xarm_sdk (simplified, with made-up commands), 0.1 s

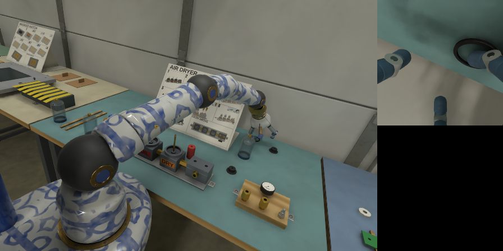R 811 -260 37, 57 -24 -79, 28 96 -9, 75, tips 0 -46 147, 38 22 146, -40 24 147. Base. Camera -152 -301 510, 80 36 -48, 47 -87 13
arm.set_servo_cartesian([810.6, -259.8, 37.1, -173.2, 37.4, 167.9])
arm.set_gripper_position(448)
arm.move_thumb(0.0, -46.2, 146.7)
arm.move_index(37.5, 22.4, 145.8)
arm.move_middle(-40.0, 23.6, 146.8)
base.move(0.0, 0.0, 0.0)

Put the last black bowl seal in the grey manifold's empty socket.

arm.set_servo_cartesian([807.0, -266.1, 34.8, -172.2, 36.9, 169.0])
arm.set_gripper_position(479)
arm.move_thumb(0.0, -45.6, 146.4)
arm.move_index(45.5, 24.4, 147.8)
arm.move_middle(-40.0, 23.6, 146.9)
base.move(0.0, -0.2, 0.0)
